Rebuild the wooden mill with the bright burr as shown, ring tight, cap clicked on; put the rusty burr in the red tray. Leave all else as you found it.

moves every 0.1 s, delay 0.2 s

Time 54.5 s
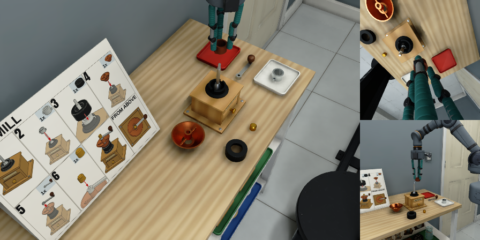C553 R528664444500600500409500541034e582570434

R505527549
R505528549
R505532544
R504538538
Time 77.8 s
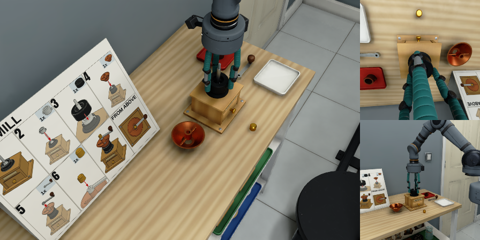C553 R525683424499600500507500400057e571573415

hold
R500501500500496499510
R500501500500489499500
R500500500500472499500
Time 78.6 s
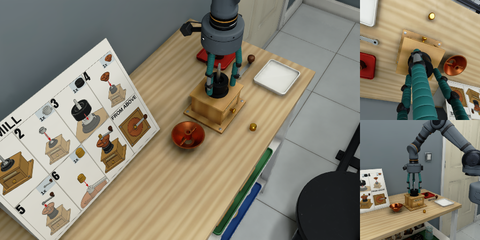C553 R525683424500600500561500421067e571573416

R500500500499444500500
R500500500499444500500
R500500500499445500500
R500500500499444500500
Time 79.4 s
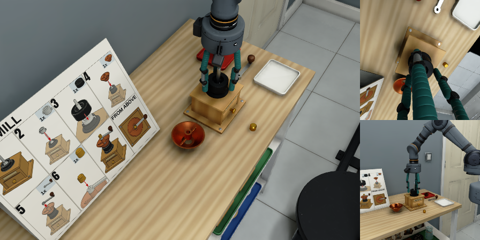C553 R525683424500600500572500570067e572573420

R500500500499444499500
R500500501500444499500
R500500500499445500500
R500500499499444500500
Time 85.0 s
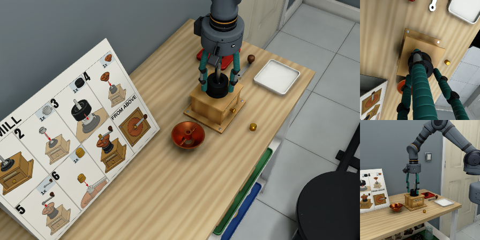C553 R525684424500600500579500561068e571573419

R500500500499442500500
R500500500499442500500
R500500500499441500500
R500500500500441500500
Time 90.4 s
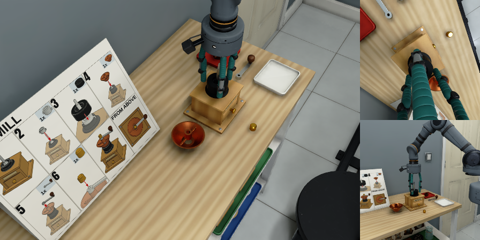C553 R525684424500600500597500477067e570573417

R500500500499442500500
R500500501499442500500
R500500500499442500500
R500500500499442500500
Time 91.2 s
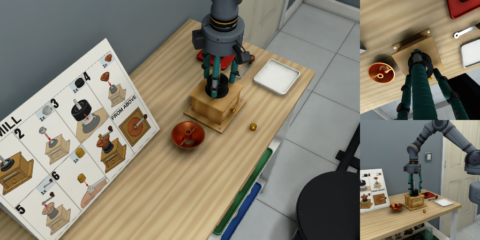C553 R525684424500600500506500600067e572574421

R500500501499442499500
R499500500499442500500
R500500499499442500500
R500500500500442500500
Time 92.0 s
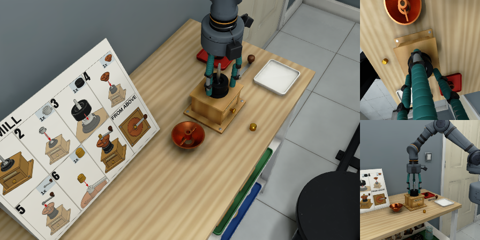C553 R525684424500600500401500489067e573575424

R500500500500446500481
R500500500500466500500
R500500500500488500500
hold
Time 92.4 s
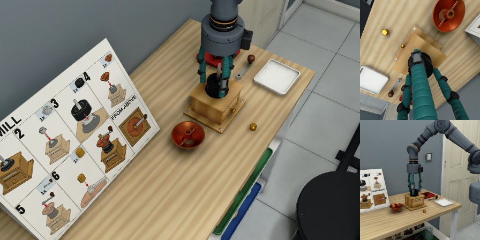C553 R525684424500600500432500426062e573576424

hold
hold
hold
hold
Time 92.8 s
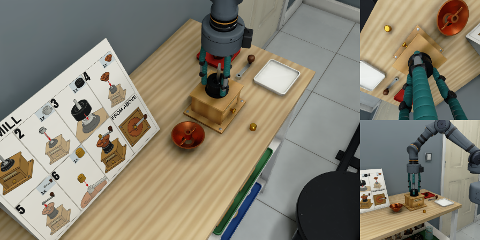C553 R526684424500600500434500425058e573576424

R499500501500512500500
R499500501500526500500
R499500501500540500500
R500500501500550500500
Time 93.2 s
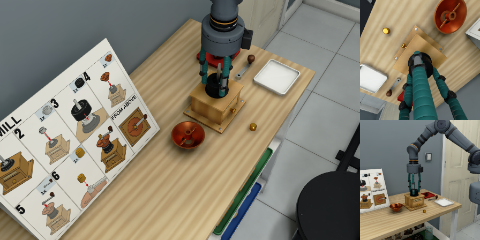C553 R526684424500600500421500439057e573576424

R500500500500556500500
R500500500501557500500
R500500500501556500500
R500500500501557500500
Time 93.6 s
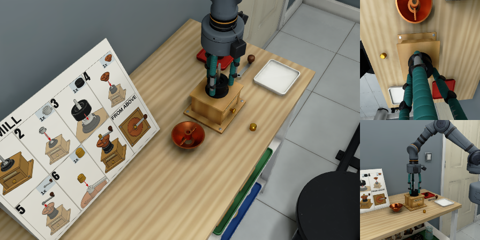C553 R526684424500600500401500514057e573575423

R500500500501557500500
R500500500501557500500
R500500500501556500500
R500500500501557499500
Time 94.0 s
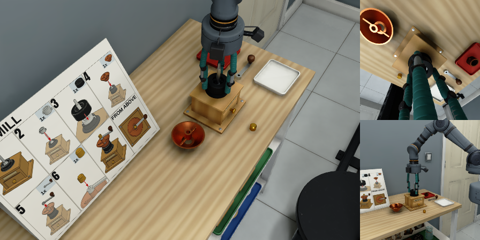C553 R525684424500600499445500583057e572574423

R500500500501556499500
R500500500501557499500
R500500500501557499500
R500500500501556499500
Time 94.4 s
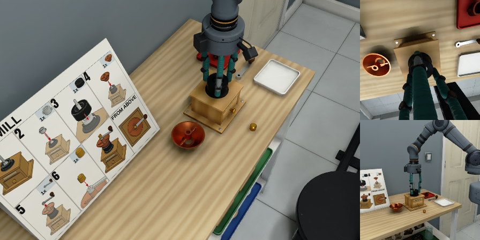C553 R525684424499600499526501596057e572574421

R500500500501546499500
R500500499501535499500
R500500499501531499500
R500500499501531499500
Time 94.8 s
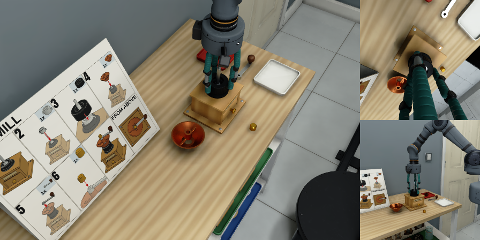C553 R525684424499600499582501557057e571573420

R500500499501531499500
R500500499501530499500
R500500499501530500500
R500500499501530500500
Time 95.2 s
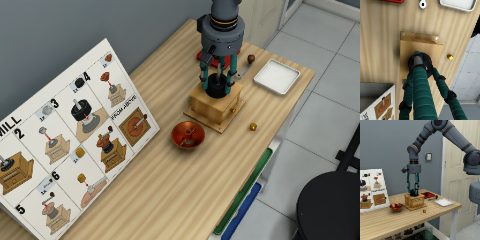C553 R526684424500600499599500514057e571573419

R500500499501531499500
R500500499501530499500
R500500499501530499500
R500500499501530499500
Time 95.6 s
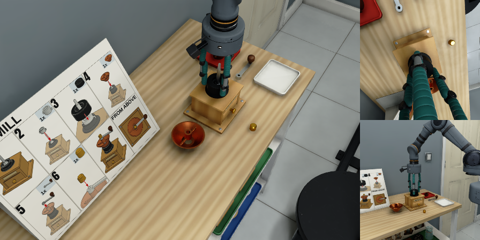C553 R526684424499600499595500469057e571573418

R500500499501531499500
R500500499501531499500
R500500499501531499500
R500500499501530499500
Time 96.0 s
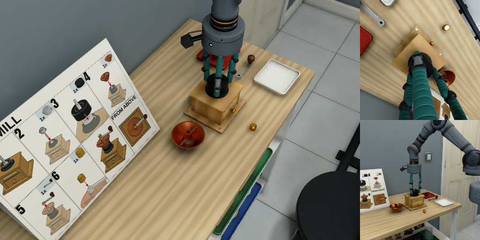C553 R526684424499600500572500431057e570573417

R500500500500489500500
hold
hold
hold
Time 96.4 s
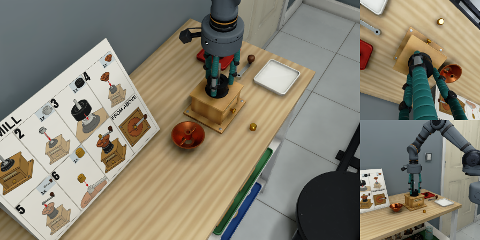C553 R525684424500600500571500429058e570573416

hold
R500500499499507500500
R500500499499515500500
R500500499499519500500
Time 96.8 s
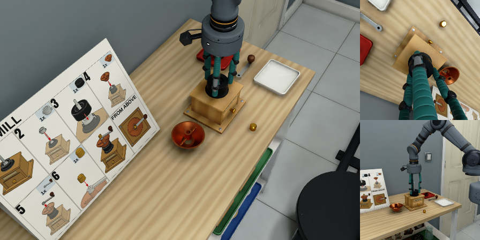C553 R525684424500600500569500427057e570573416

R500500499500519500500
R500500499500517500500
R501500499500513500500
hold
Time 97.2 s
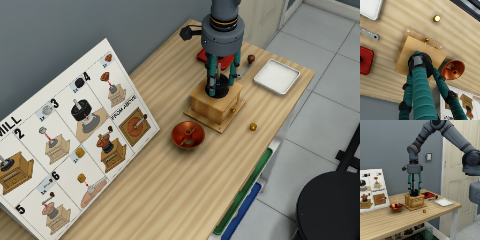C553 R525684424500600500551500414058e570573416

hold
hold
R500500499499503500514
hold
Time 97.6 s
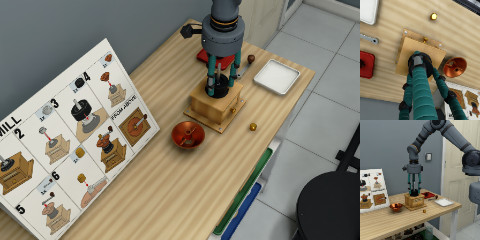C553 R525684424499600500547500412057e570573416

hold
hold
R500500501
hold
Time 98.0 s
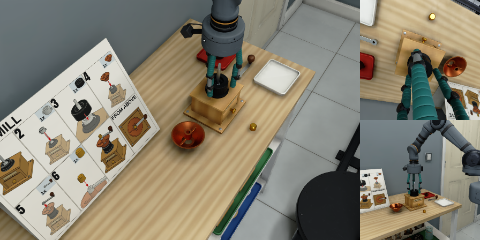C553 R525684424499600499545500411072e570573416

R500495501
R500485500
R500473500501494501467
R500461500501483502500
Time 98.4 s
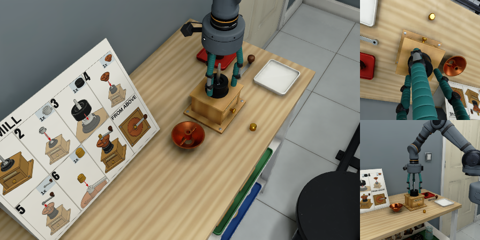C553 R525682424499600499545500411072e572572416

R499454500502472506500
R496451499504465514500
R493459493506464519500
R488473484507467519500
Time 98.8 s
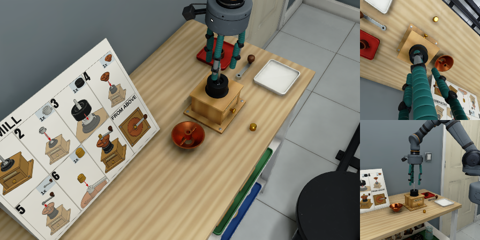C553 R525663424487599501574510433052e585562414

R481490474509466516500
R474503465513460512500
R473512460516455508500
R474520459517453504500
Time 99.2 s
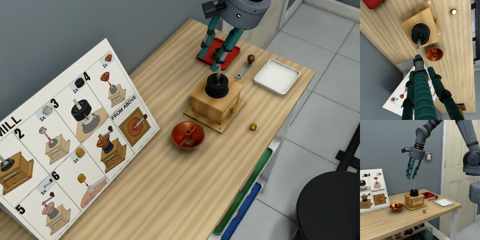C553 R517656414463593502591537484039e595557410

R477530464517453500500
R481541469517452498500
R485548477515454497500
R491551486513460495500
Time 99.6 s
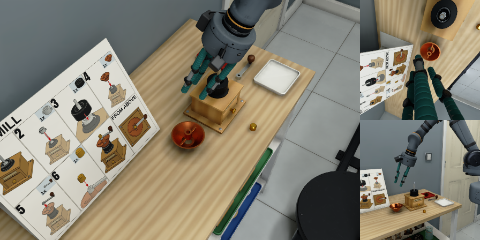C553 R507669398461592499576533556039e581564404

R497545493509469495500
R500534497505479496500
R501520500503489497500
hold
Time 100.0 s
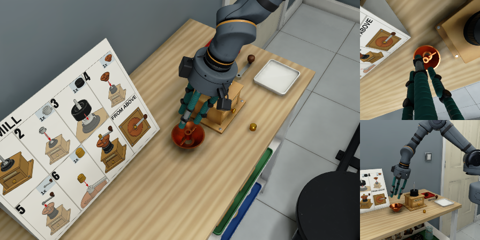C553 R505687393470595496542517589039e569576403

R500502500
hold
hold
R500500500
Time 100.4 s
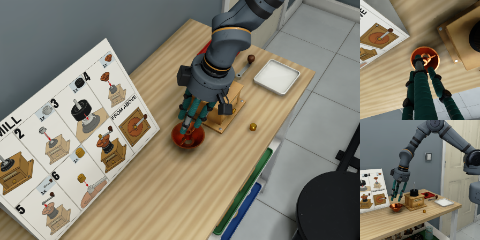C553 R505690394471596496539515591039e567578403

R500501500500500499500
R499505500501500494500
R499510500502500488500
R499514499502500482500
R500515500502500480500
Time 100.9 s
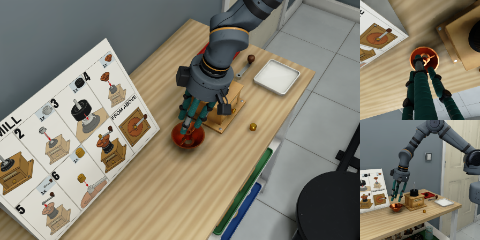C553 R505691394477597497540512591039e564582402

R501515500502500486500
R501515500
R500512500
R500508500500500500471
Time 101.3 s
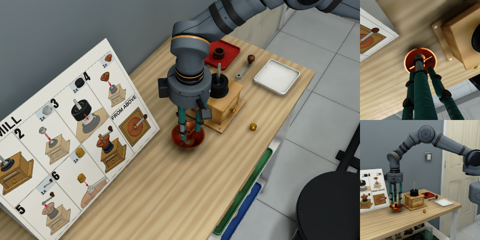C553 R505698393500600500541500591039e555595400

R499505500500500500500
hold
hold
hold
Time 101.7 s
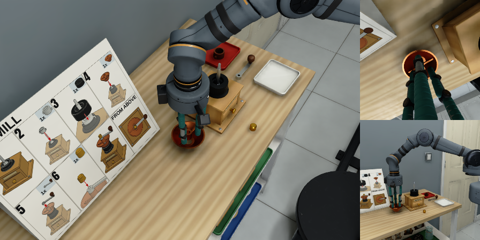C553 R505701393500600500541500591031e554596400

hold
hold
hold
hold
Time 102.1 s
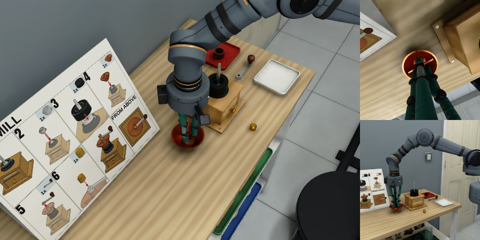C553 R505701393500600500541500591019e554596400

hold
R500490500
R501479500
R502465503
R505455506
